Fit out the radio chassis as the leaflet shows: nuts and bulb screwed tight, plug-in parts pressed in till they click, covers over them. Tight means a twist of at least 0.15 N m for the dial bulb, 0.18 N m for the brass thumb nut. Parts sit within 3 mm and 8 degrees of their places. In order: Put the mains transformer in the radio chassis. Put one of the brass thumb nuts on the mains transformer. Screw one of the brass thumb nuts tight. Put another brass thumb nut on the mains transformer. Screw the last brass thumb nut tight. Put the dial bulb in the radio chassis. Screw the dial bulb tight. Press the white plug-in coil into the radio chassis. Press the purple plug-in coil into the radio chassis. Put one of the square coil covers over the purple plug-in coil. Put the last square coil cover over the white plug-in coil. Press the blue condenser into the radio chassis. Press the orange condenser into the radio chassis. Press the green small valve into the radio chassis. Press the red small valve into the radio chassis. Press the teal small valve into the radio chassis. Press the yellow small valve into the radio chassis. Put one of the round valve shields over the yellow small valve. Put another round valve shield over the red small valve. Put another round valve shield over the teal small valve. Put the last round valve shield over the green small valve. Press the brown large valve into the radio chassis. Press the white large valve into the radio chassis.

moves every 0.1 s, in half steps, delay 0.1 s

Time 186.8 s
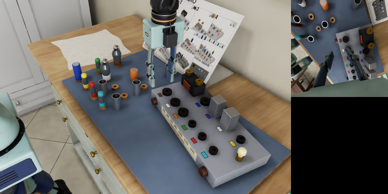C541 R506605401502600501591498541050e435492367

R407504553
R405504553
R405504551
R407504551
R405504553
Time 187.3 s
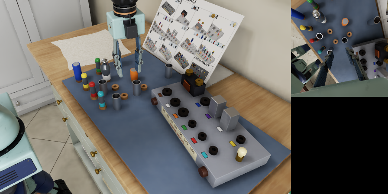C541 R480607415501600501591499541050e424489366

R407504551
R407504549
R405504553
R407504553
R409506551
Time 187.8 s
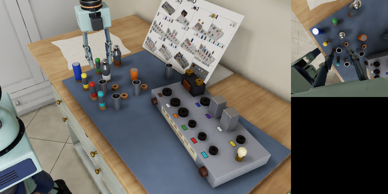C541 R452608431501600500591499541050e417488367

R407506551
R413508548
R438518535
R461526520
R483518509
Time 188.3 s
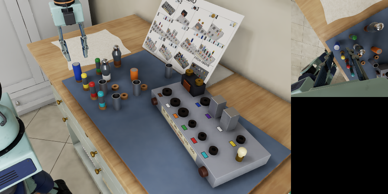C541 R433611442501600500591499541050e414490373

R496506502
hold
hold
hold
R500512500
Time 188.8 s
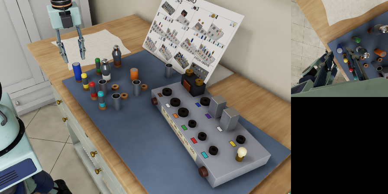C541 R432613442500600501591499541050e414490374

R500526500
R502544500
R502554500e502514534
R500544500
R498528500
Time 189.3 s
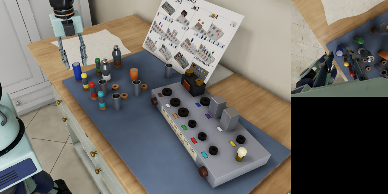C541 R432623442500600500591500541050e415493381

R500512498
hold
hold
R500500500500500500460
R500500500500500500460
